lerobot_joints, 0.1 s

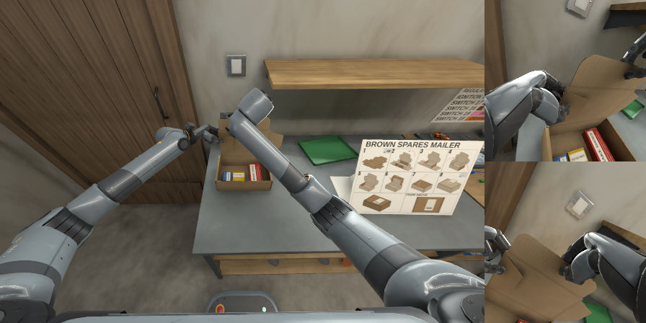R joints 45 12 -32 95 -4 -80 45, 688 -21 1075, 36 1 -93, 93 1 36, 0, tips 16 40 122, 24 53 124, 6 53 125, -14 43 56. L joints 37 46 -38 93 72 -34 52, 686 85 973, 1 -82 -58, -100 -1 -1, 0, tips 17 -44 118, 25 -59 122, 6 -60 121, -13 -41 58. Torso joints 671. Base. Head -1 47. Camera 128 0 1426, 69 -1 -73, -1 -100 0
{"right_j1.pos": 45.1, "right_j2.pos": 12.0, "right_j3.pos": -32.4, "right_j4.pos": 94.6, "right_j5.pos": -3.6, "right_j6.pos": -80.4, "right_j7.pos": 45.5, "right_grip.pos": 0, "right_thumb_x.pos": 16.5, "right_thumb_y.pos": 40.0, "right_thumb_z.pos": 122.4, "right_index_x.pos": 24.1, "right_index_y.pos": 53.3, "right_index_z.pos": 124.1, "right_middle_x.pos": 5.6, "right_middle_y.pos": 52.9, "right_middle_z.pos": 124.5, "right_ring_x.pos": -13.6, "right_ring_y.pos": 43.1, "right_ring_z.pos": 56.3, "left_j1.pos": 36.8, "left_j2.pos": 45.7, "left_j3.pos": -37.5, "left_j4.pos": 92.9, "left_j5.pos": 71.6, "left_j6.pos": -33.9, "left_j7.pos": 51.6, "left_grip.pos": 0, "left_thumb_x.pos": 16.7, "left_thumb_y.pos": -43.5, "left_thumb_z.pos": 118.4, "left_index_x.pos": 24.7, "left_index_y.pos": -59.5, "left_index_z.pos": 122.4, "left_middle_x.pos": 5.6, "left_middle_y.pos": -59.7, "left_middle_z.pos": 121.0, "left_ring_x.pos": -13.4, "left_ring_y.pos": -41.0, "left_ring_z.pos": 57.9, "t1.pos": 670.6, "forward.pos": 0.0, "left.pos": 0.0, "turn_left.pos": 0.0, "pan.pos": -0.5, "tilt.pos": 46.7}

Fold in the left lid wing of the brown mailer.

{"right_j1.pos": 44.8, "right_j2.pos": 11.8, "right_j3.pos": -32.7, "right_j4.pos": 93.9, "right_j5.pos": -3.4, "right_j6.pos": -79.8, "right_j7.pos": 45.8, "right_grip.pos": 0, "right_thumb_x.pos": 23.4, "right_thumb_y.pos": 71.0, "right_thumb_z.pos": 106.3, "right_index_x.pos": 23.0, "right_index_y.pos": 36.1, "right_index_z.pos": 116.1, "right_middle_x.pos": 5.6, "right_middle_y.pos": 33.9, "right_middle_z.pos": 113.4, "right_ring_x.pos": -13.5, "right_ring_y.pos": 43.1, "right_ring_z.pos": 56.2, "left_j1.pos": 37.7, "left_j2.pos": 44.5, "left_j3.pos": -38.1, "left_j4.pos": 92.0, "left_j5.pos": 71.3, "left_j6.pos": -34.0, "left_j7.pos": 51.7, "left_grip.pos": 0, "left_thumb_x.pos": 20.7, "left_thumb_y.pos": -62.5, "left_thumb_z.pos": 109.4, "left_index_x.pos": 23.7, "left_index_y.pos": -47.5, "left_index_z.pos": 118.3, "left_middle_x.pos": 5.6, "left_middle_y.pos": -48.7, "left_middle_z.pos": 117.0, "left_ring_x.pos": -13.4, "left_ring_y.pos": -42.0, "left_ring_z.pos": 56.9, "t1.pos": 670.2, "forward.pos": 0.0, "left.pos": 0.0, "turn_left.pos": 0.0, "pan.pos": -0.6, "tilt.pos": 46.7}
